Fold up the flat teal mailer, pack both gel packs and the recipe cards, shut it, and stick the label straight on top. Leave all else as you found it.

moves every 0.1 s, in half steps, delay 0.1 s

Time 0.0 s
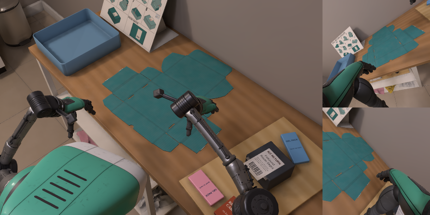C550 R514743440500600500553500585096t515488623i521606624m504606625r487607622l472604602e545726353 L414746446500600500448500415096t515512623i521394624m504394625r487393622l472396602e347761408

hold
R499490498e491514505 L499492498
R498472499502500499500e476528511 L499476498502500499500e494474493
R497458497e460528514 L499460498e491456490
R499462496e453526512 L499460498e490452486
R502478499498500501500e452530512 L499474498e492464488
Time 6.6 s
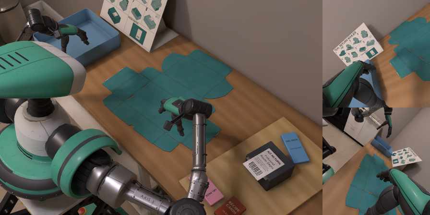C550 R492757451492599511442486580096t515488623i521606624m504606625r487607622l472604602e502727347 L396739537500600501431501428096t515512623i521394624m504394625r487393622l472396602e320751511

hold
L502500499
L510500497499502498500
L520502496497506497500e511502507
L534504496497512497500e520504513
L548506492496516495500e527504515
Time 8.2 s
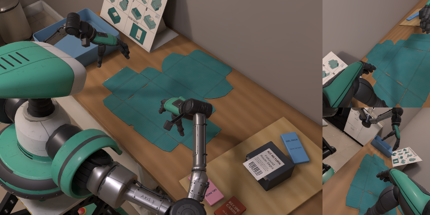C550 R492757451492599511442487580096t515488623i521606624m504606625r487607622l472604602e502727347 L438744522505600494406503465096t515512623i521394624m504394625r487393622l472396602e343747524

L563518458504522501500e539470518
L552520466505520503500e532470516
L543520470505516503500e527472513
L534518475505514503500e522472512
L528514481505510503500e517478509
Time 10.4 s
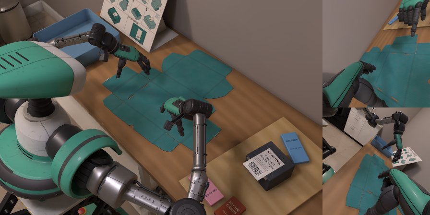C550 R492757451492599511442486580072t515488623i515605624m506544575r490540567l478539563e502727347 L455751511500600500401500486096t515512623i521394624m504394625r487393622l472396602e356736530

Rl501500498
Rl501500499
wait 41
R502520499t500504501i500491502 L509524502t500497501i500503501m500504500r500504500l500503502
R501540498t500509502i500485502 L516550504502500499500t500491501i500509501m500509500r500510500l500507504
R503554497t500511501i500484497 L520566504t500488501i500511501m500512500r500512500l500509505
R504552499t500512500i500488493 L520564504t500489500i500512500m500512500r500512500l501509504
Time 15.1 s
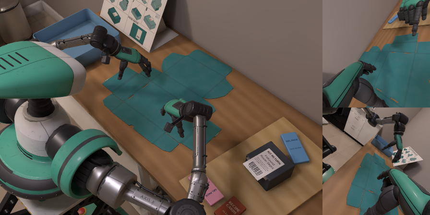C550 R493763451492599511442486580060t515494624i515594626m506544575r490540566l479539560e501728346 L457758512500600500401500486091t515506624i521401626m504400625r488400622l472400605e356739529

R504552499t500510496i500490486 L520564504499500498500t500497500i500501500m500501500r500505500l501504502
R501552498t500510491i501490486 L521564506t500486501i500507501m500504500r500505500l500504502
R501552498t501513483i500496492 L521564506t500497500i500503500m500503500l500501500
R504552499501498502500i500497495 L521562506501498498500t500488500i500507500r500502500l500502501
R504554499t500504492i500499498 L518558505t500503499i500498499m500501500
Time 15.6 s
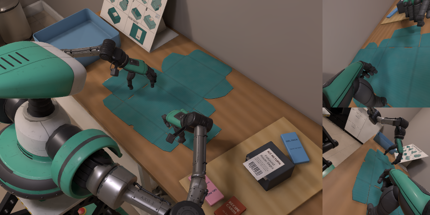C550 R493774451492599511442486580036t516510616i516578610m506544575r490540566l479539560e500730346 L462772514500600500401500487068t515493625i521411626m504408625r488410622l472408608e357744527

R502554499t498500500i500499499 L513554502i500499500m500501500
R500552500t500505500i501495498m500500498r500500498l500500498 L509542502
R496550501t500502499i500500499m500500499r501500500l500501500 L502532499
R497536503t501501498i500501500r500500501l500500501 L500520500
R497522503m500500501l500500501 L500518500
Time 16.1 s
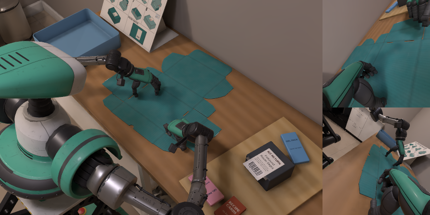C550 R493789451491599511441486580027t516518608i516575607m506544573r490540565l479539559e500735347 L465785514501600501401501486070t515495624i521411626m504410625r488410622l472408608e357749525

R499512502t500499499 L500514500
R497512503 L498518501
R492508509 L498520501
R487506512500500500500 Lt500499501
R489506512
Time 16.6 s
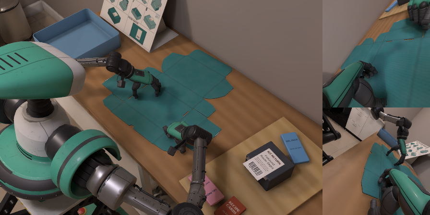C550 R492791452492599511441486580029t516517607i516577608m506544574r490540566l478539560e500736348 L465786514501600501401501486071t515497624i521411626m504411625r488410622l472408608e358750524

Re502496501
hold
hold
hold
R497506505 Lt501498501m500499501
R496504507 Lt501498500i500500499
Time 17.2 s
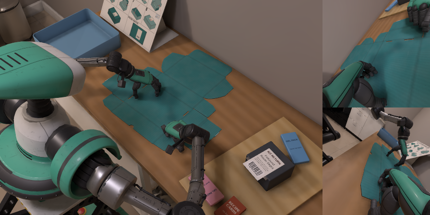C550 R492791453492599511441486580029t516517607i516577608m506544574r490540566l478539560e501736348 L466786514501600501401501486071t515496624i521411626m504411625r488410622l473408608e358750524

Rt501500500 Li500499499
Lt501494500i500501500m500501500
Lt501489500i500504501m500502500
Lt501491501
Lt501493500i500502500m500501500
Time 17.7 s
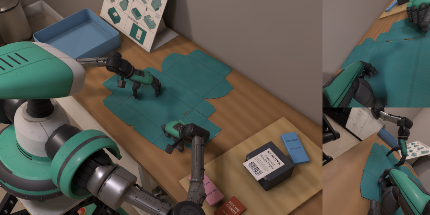C550 R491791453492599511441486580030t516515607i516577608m506544574r490540566l478539560e501736349 L465786514501600501401501486070t515496624i521412626m504411625r488410622l473408608e358750524

R497498503t500502500 Lt501496500i500500499
R497482503
R495468506 Lt501497500
R492460509t501503499 Lm500500501
R489462512 Lt500497501i500499501
R486462515t501503498 Lt500498501m500499501
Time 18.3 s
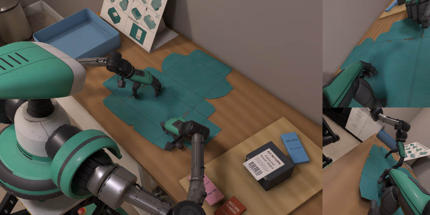C550 R491786453492599511441486580030t516515608i516577608m506544574r490540566l478539560e501735349 L466786514501600501401501486070t515497624i521413625m504412625r488410622l473408608e358750525

R482464518
R481468520
R492482509
R515502487t500502499
R531524472 Lt501497500m500499500
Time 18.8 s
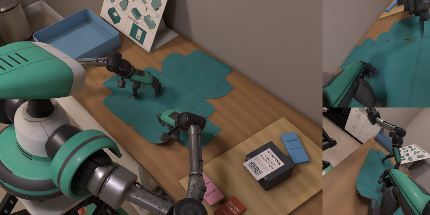C550 R488778456492599511441486580028t517518606i516578608m506544574r490540566l478539560e502734349 L466786514501600501401501486070t514497624i521411626m504412625r488410622l472408608e358750525

R533542471t499499501
R515552487t499498501 Lt500496500
R496554507 Lt500497501
R480532523
R468496534
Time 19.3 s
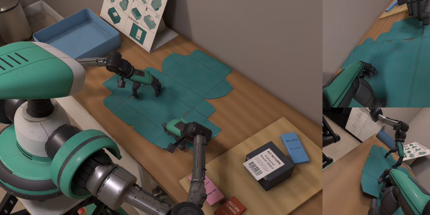C550 R492789452491599511441486580029t516517607i516578608m506544574r490540566l478539560e500736348 L465786514501600501401501486070t515496624i521411626m504412625r488410622l473408608e358750525

R462462541 Lt500498500
R458446542 Lt501494500i500502500m500500501
R457448544 Lt501492500i500503500m500501500
R450462548e514514548
R445482554 Lt501494501i500501500e492500500
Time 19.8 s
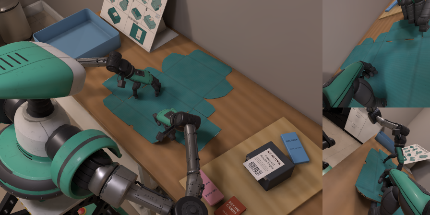C550 R483781461491599511441486580029t516517607i516578608m506544574r490540566l478539560e503739355 L465786514501600501401501486070t515497624i521412626m504412625r488410622l473408608e358750524

R444504556 Lt501496501m500500501
R447524553
R454544547 Lt500497500i500499500m500499500
R465552536
R478550523t501500500
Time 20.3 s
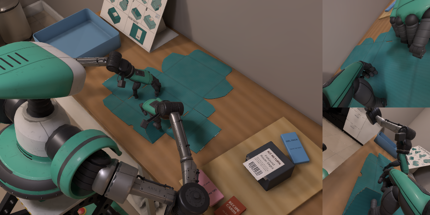C550 R470783474491599511441486580029t516517607i516578608m506544574r490540566l478539560e504746369 L466786514501600501401501486069t515497624i521413626m504412625r488410622l472408608e358749525

R489534512 Lt500498500
R497516505
R510492491t501499500
R529456472
R550422458
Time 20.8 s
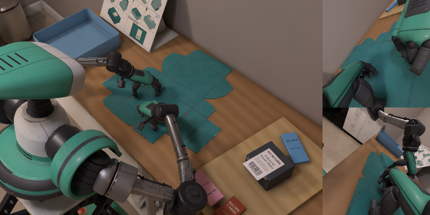C550 R467788476492599511441486580029t516517607i516578608m506544574r490540566l478539560e503749371 L465786514501600501401501486070t514497624i521412626m504412625r488410622l472408608e358749525

R559412447
R571424452500502500500t499500500
R589440469498504501500
R605462494498508501500
R611482517498512501500e509490516
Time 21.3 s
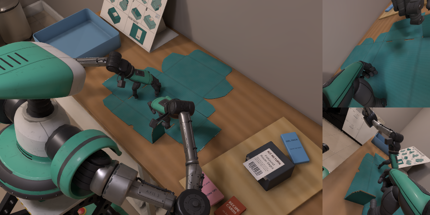C550 R485769465492599512443486581030t516516607i516578608m506544574r490540566l478539560e505737359 L465786514501600501401501486070t515497624i521412626m504412625r488410622l472408608e358749525

R611502536500514500500e510502535
R608518547500516500500
R601532553500516500500
R597544559500518500500
R594548562499518498500
